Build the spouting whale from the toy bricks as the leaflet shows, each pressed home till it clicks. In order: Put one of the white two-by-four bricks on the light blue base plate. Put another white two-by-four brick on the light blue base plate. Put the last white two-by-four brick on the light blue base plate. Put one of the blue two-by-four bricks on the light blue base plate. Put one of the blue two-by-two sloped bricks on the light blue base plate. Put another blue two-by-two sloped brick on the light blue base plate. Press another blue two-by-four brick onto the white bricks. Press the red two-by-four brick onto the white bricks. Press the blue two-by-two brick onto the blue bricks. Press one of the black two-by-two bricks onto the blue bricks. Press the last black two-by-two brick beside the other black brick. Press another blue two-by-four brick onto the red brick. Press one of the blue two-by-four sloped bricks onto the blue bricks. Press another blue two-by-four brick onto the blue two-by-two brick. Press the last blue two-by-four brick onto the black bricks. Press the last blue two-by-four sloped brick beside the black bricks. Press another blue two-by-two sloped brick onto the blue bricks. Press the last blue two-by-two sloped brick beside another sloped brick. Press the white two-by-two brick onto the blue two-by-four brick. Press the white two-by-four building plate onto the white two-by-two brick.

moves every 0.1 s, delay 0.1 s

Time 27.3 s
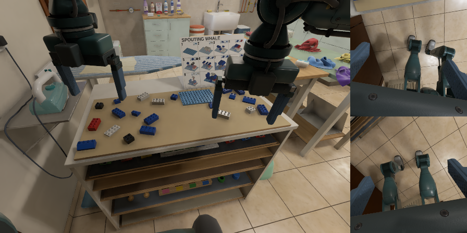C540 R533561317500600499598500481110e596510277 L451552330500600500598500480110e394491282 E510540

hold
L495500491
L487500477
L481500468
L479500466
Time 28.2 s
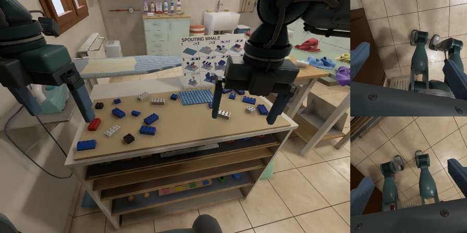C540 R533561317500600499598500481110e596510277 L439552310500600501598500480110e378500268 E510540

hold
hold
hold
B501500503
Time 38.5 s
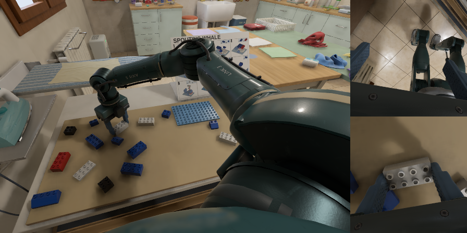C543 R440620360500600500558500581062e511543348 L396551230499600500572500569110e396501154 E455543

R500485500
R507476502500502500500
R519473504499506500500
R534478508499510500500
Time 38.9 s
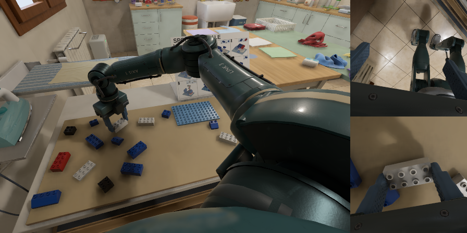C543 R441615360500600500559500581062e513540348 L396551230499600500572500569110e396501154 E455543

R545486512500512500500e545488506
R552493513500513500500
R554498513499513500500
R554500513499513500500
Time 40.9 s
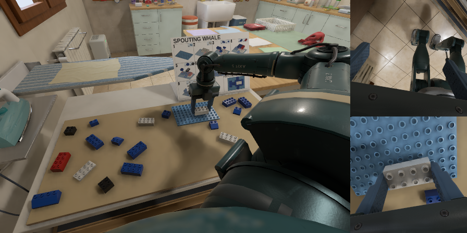C543 R524614380500600500598500521062e581542333 L396551230499600500572500569110e396501154 E455543

hold
hold
R499500500
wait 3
R498502504
R497504507
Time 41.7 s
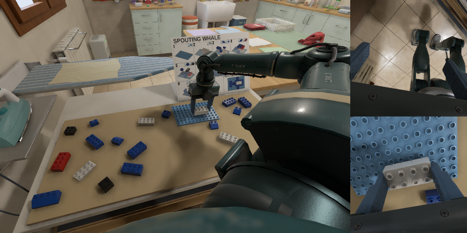C543 R524614380500600500598500521062e581542333 L396551230499600500572500569110e396501154 E455543

R498506505
R499507502
R500507500
R500505500
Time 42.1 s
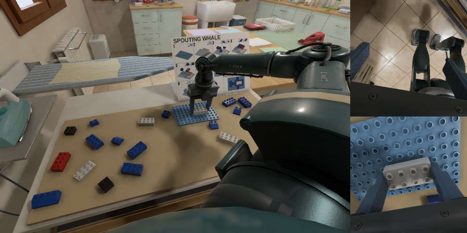C543 R523617382500600500598500521062e579542334 L396551230499600500572500569110e396501154 E455543

R500503500
hold
R500503500500500500500
hold
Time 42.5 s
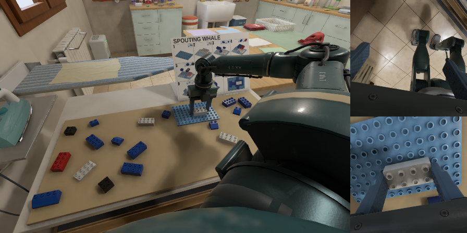C543 R523617382500600500598500521062e578542335 L396551230499600500572500569110e396501154 E455543

hold
R501502499
R501502498
hold
R500502500
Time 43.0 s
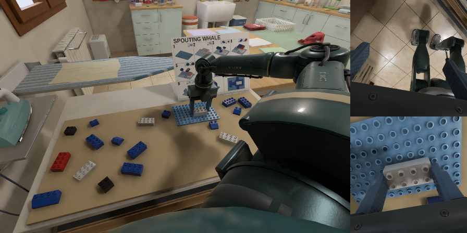C543 R524618381500600500598500521062e579542334 L396551230499600500572500569110e396501154 E455543

hold
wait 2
R500506500
R500511500
R501516500
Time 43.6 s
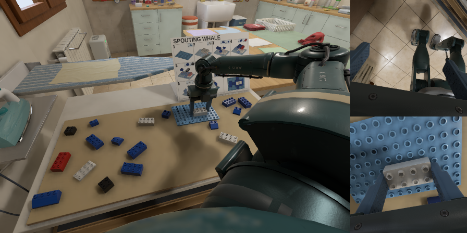C543 R524618382500600500598500521062e578543335 L396551230499600500572500569110e396501155 E455543

R501520500
R501518500
hold
hold
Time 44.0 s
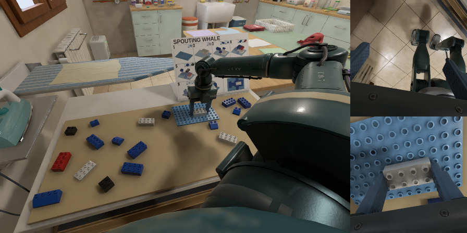C543 R523619383500600501598500521062e578543336 L396552230499600501572500569110e396501155 E455543

R501510500
R501502500499500500511
R501501499
R500500500
hold
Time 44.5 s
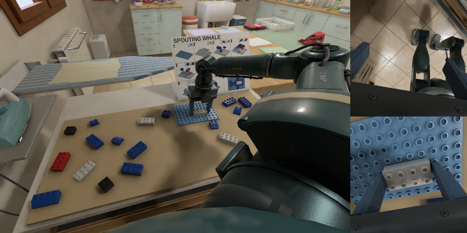C543 R524619381500600500598500521073e579543334 L396551230499600500572500569110e396501154 E455543

R499497500
R500490500
R497481499
R482478495500502500500
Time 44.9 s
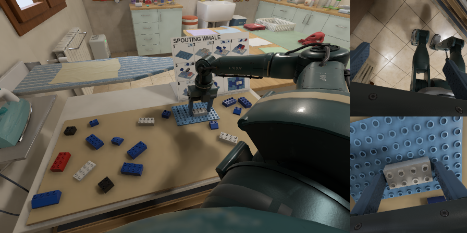C543 R524617381500600500598500521073e579542334 L396551230499600500572500569110e396501154 E455543

R465481491500504500506e484492511 Le500500499
R452488488500506500500e474490517
R447494487500506500500e466491520
R445499485499506500500e462494520
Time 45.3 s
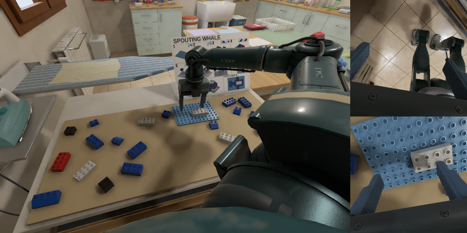C543 R511609379500600500599500516079e573540338 L396551230499600500572500569110e396501154 E455543

R444500485500506500500e460495518
R444500485500506500500e457495516
R445499486500506501500e454495514
R451500488500506501500e458496510
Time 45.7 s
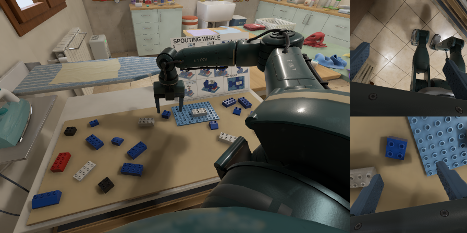C543 R488609373501600500600499507079e556538346 L396552230499600500572500569110e396501154 E455543

R457500489500505501500
R467500491500504500500
R476499494
R488500497
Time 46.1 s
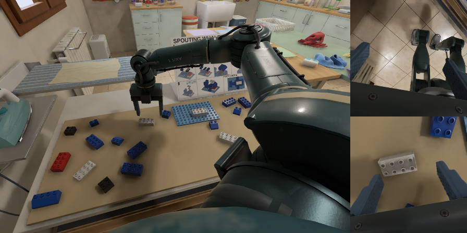C543 R469609368500600500600500499079e540536350 L396551230499600500572500569110e396501154 E455543

hold
hold
hold
R499511502500500501497
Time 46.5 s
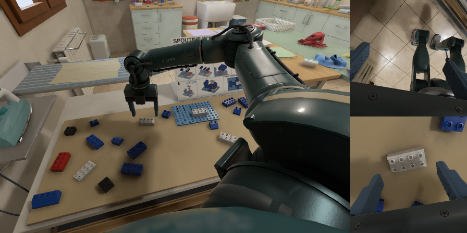C543 R466609367500600500600500499079e537536350 L396551230499600500572500569110e396501154 E455543

R498521503500499500497
R499524502
R499519501500499500495
R500514500
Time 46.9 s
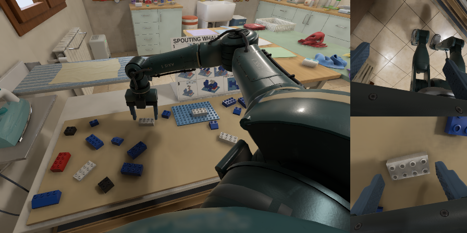C543 R466616368500600500600500500076e536539350 L396551230499600500572500569110e396501154 E455543

R500510500
R500506500
hold
R500500500
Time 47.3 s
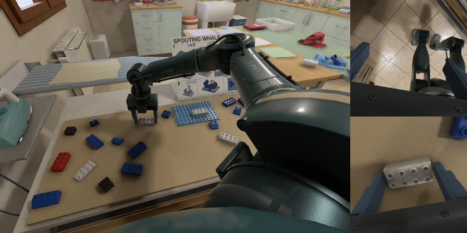C543 R466620368500600500600500500071e535541350 L396551230499600500572500569110e396501154 E455543

R500500500500500500480
hold
hold
hold
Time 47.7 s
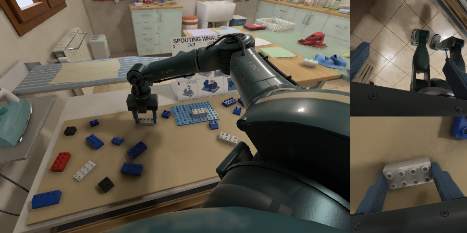C543 R466620368500600500600500500063e535541351 L396551230499600500572500569110e396501154 E455543

R500498500
R500490500
R502481501
R511475504500499500500
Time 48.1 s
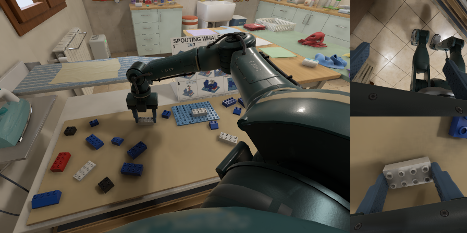C543 R466618368500600500600500500062e535541350 L396551230499600500572500569110e396501154 E455543

R522475509500497500500
R534481514500496500500e531492496
R543489517500495500500e535494494
R547495519500495500500
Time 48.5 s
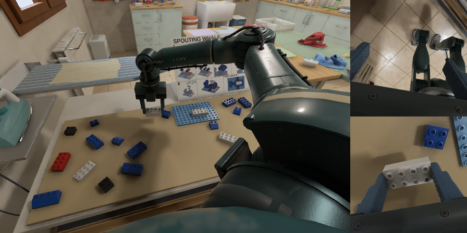C543 R477609372500600500600500504062e544537349 L396552230499600500572500569110e396501154 E455543

R548498520500495500500
R548500520500495500500
R548501520500495499500
R548501520500495499500
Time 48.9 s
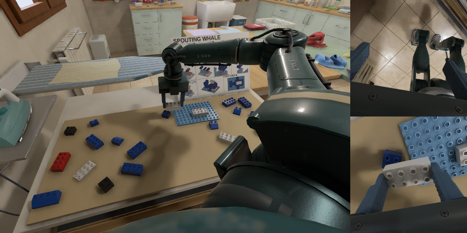C543 R497608380499600500599501512062e560538345 L396551230499600500572500569110e396501154 E455543

R547501519500495500500
R543502517500496500500
R537504515500497499500
R525507511500497499500
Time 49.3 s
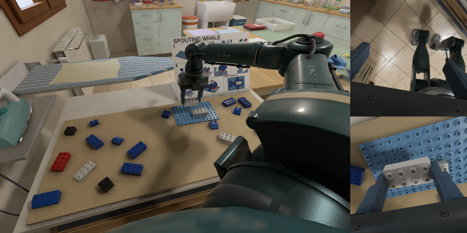C543 R516608388499600500598501519062e571540340 L396551230499600500572500569110e396501154 E455543

R515509507
R508507503500499500500
hold
hold
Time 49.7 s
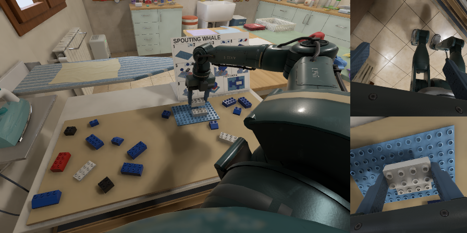C543 R522611390500600500598500521062e573541338 L396551230499600500572500569110e396501154 E455543

hold
R499507499
R499513498
R500515498
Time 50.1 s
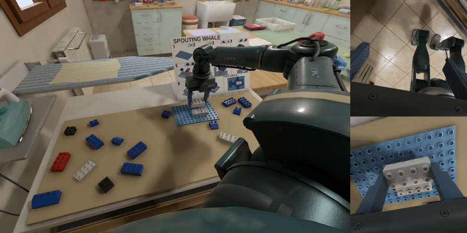C543 R522613390500600500598500521062e573541338 L396551230499600500572500569110e396501154 E455543

R501512498
R501508498
R500506499
hold
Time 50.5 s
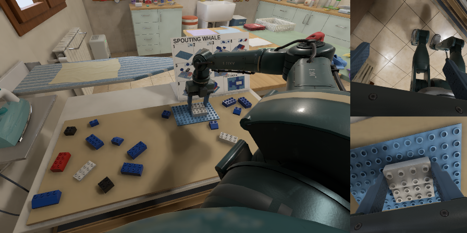C543 R522618389500600500598500521062e573542338 L396551230499600500572500569110e396501154 E455543

R500502500
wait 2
R500506500
R500511500
R500516500
R500520500
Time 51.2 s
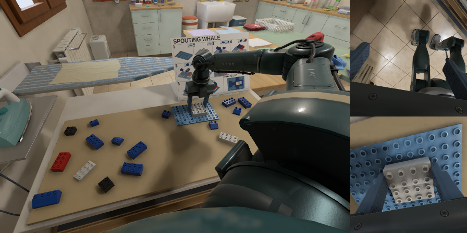C543 R522618390500600500598500521062e573542339 L396552230499600500572500569110e396501155 E455543

R500518500
hold
hold
R500510500
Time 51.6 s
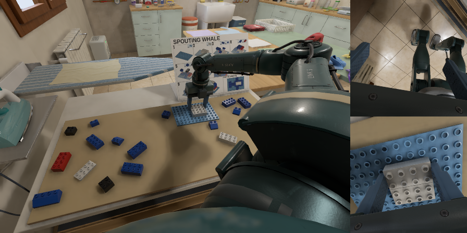C543 R522619390500600500598500521062e572542340 L396552230499600501572500569110e396501155 E455543

R500502500499500500511
R500501500
R500499500
R500498499
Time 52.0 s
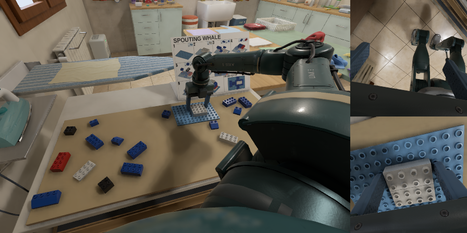C543 R522619389500600500598500521073e573542338 L396551230499600500572500569110e396501154 E455543

R500497499
R500490500
R501481498500501500500
R507479486500507500500
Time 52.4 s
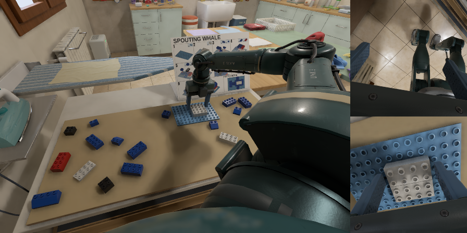C543 R522616389500600500598500521073e573542338 L396551230499600500572500569110e396501154 E455543

R515482473500513500506
R522489463500517500500
R524495457500519501500
R525500454499519500500e534510464
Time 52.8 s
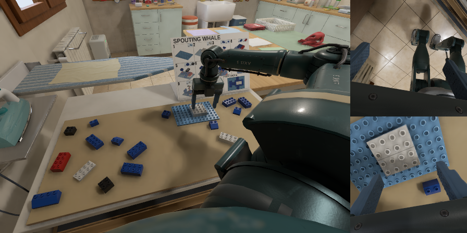C543 R528609377500600501600500502079e583542331 L396551230499600500572500569110e396501154 E455543

R526501454499519500500e532513461
R525501455499519500500e530512459
R525501455499519500500e527509457
R523501459499517500500e522507459
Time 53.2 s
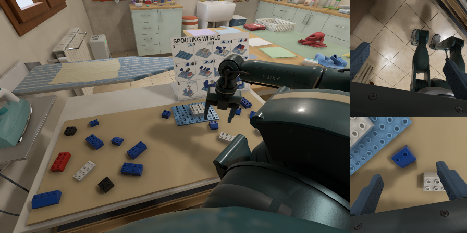C543 R539609358500600501597500474079e597547314 L396551230499600500572500569110e396500154 E455543

R519501466499515500500e517508463
R515501474499511500500
R510501481499508500500
R505500490
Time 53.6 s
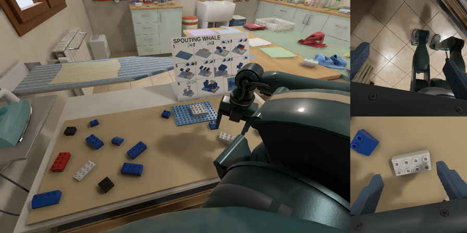C543 R546609344500600500589500454079e605550296 L396551230499600500572500569110e396501154 E455543

R502500497
hold
hold
hold
R499509503500499500497
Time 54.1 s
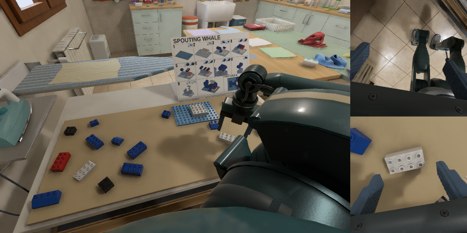C543 R547609343500600500589500454079e605550295 L396551230499600500572500569110e396501154 E455543

R498518505500498500497
R498521504
R499518502500500500495
R500514500
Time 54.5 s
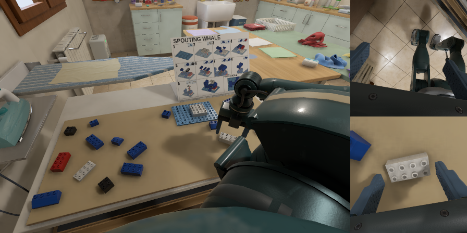C543 R546616344500600499589500455072e604549298 L396551230499600500572500569110e396501154 E455543

R500510500e499504501
Re500502500
hold
R500500500
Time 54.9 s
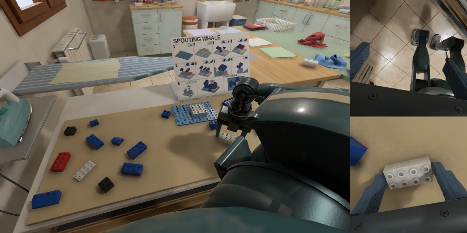C543 R546619344500600500589500455071e604549299 L396551230499600500572500569110e396501154 E455543

R500501500500500500480
hold
R500500500
hold
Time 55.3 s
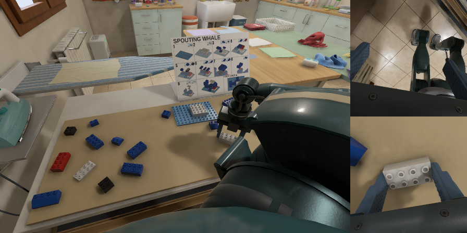C543 R546620344500600500589500455063e604549299 L396551230499600500572500569110e396501154 E455543

R500498500
R500490500
R500481500
R498475505500504500500e500503500
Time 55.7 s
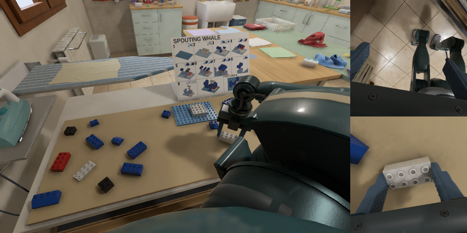C543 R546617344500600500589500455062e604549298 L396551230499600500572500569110e396501154 E455543

R497474511500508500500e497505506
R494481521500513500500
R492489529500517500500
R491495532500519500500
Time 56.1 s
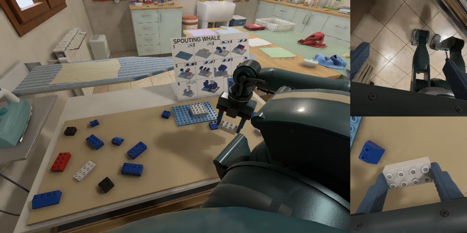C543 R545608350500600500582500443062e603550301 L396552230499600500572500569110e396501154 E455543

R491498533500519500500
R491499533500518500500
R491499534500518500500
R490500534501518500500
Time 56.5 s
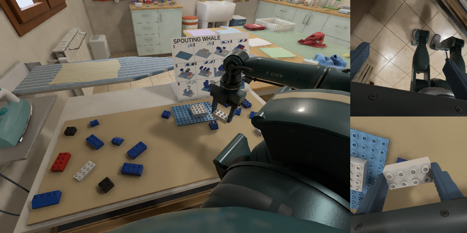C543 R541607364500600499563500423062e597547313 L396552230499600500572500569110e396501154 E455543

R491500533501518500500
R491501533500518500500
R491501532500518500500
R492504529501516500500
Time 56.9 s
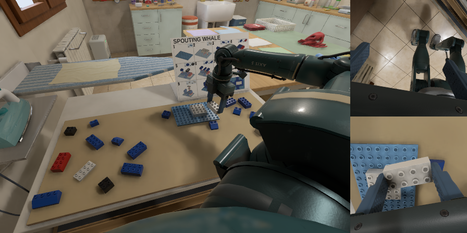C543 R537608379500600499541499409062e590544324 L396552230499600500572500569110e396501154 E455543

R493506524501514500500
R496508516501511500500
R498509509500508500500
R499506504
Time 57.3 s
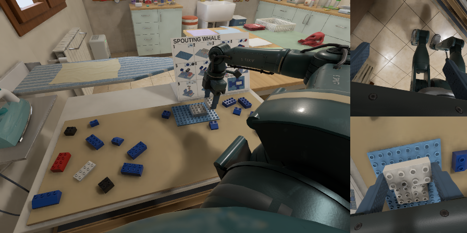C543 R535610387500600500523500403062e583542330 L396552230499600500572500569110e396501154 E455543

hold
hold
hold
R500507500
R499514500
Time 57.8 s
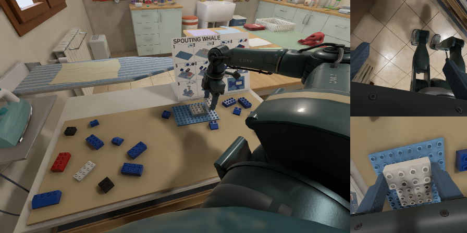C543 R535611388500600500521500402062e582542331 L396552230499600500572500569110e396501154 E455543

R498515500
R498511500
R498508500
R499506500
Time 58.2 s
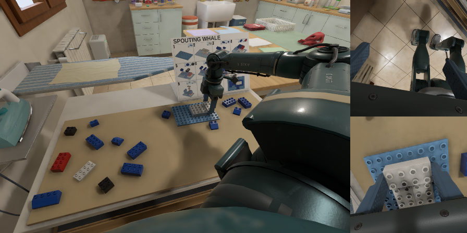C543 R534617388500600500521500402062e581542332 L396552230499600500572500569110e396501154 E455543

hold
hold
R500502500500500500500
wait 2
R500506500
R500510500
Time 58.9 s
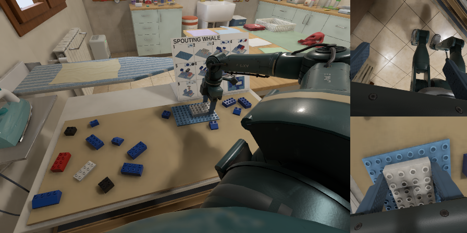C543 R534618388500600500521500402062e581543333 L396552230499600500572500569110e396501154 E455543

R500515500
R500520500
R500518500
hold
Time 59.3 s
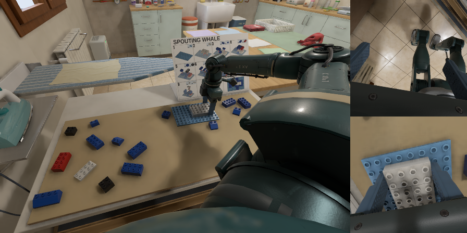C543 R534619389500600500521500402062e580543334 L396552230499600501572500569110e396501155 E455543

hold
R501509500
R500502500499500500511
R500500500
hold
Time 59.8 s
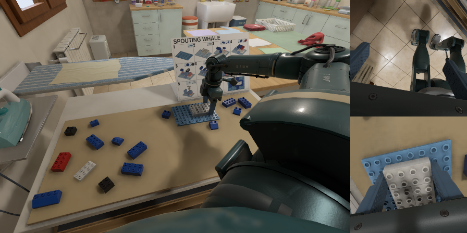C543 R534619388500600500521500402065e581543333 L396552230500600500572500569110e396501154 E455543

hold
R500498499
R500490500
R503481501501499500500
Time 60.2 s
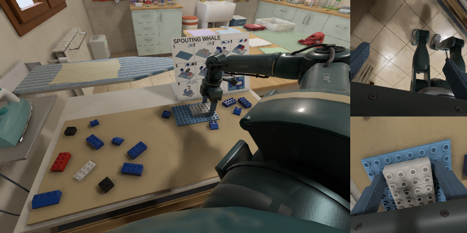C543 R534619388500600499521499402073e581543333 L396552230499600500572500569110e396501154 E455543

R515478506501495500500
R529482512500490500474
R541489517499488500500
R547495519500487500500
